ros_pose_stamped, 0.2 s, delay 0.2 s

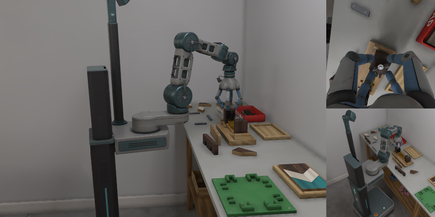R 540 76 995, 0 0 -100, 85 -52 0, 51, tips 0 -36 158, 36 0 157, 0 34 158, -36 0 157. Base. Camera -193 -1597 1407, 21 95 -22, 98 -22 -3
pose: {position: {x: 0.5400, y: 0.0756, z: 0.9952}, orientation: {x: -0.872, y: -0.490, z: 0.000, w: 0.001}}
gripper: {position: 0.0509}
thumb: {thumb_x: 0.0000, thumb_y: -0.0362, thumb_z: 0.1576}
index: {index_x: 0.0360, index_y: 0.0000, index_z: 0.1570}
middle: {middle_x: 0.0000, middle_y: 0.0337, middle_z: 0.1575}
ring: {ring_x: -0.0355, ring_y: 0.0000, ring_z: 0.1570}
base: {forward: 0.0000, left: 0.0000, turn_left: 0.000}

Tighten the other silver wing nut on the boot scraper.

pose: {position: {x: 0.5314, y: 0.0245, z: 1.0272}, orientation: {x: -0.791, y: -0.612, z: 0.000, w: 0.001}}
gripper: {position: 0.0719}
thumb: {thumb_x: 0.0000, thumb_y: -0.0453, thumb_z: 0.1576}
index: {index_x: 0.0449, index_y: 0.0000, index_z: 0.1574}
middle: {middle_x: 0.0000, middle_y: 0.0455, middle_z: 0.1576}
ring: {ring_x: -0.0449, ring_y: 0.0000, ring_z: 0.1569}
base: {forward: -0.0001, left: 0.0000, turn_left: 0.000}
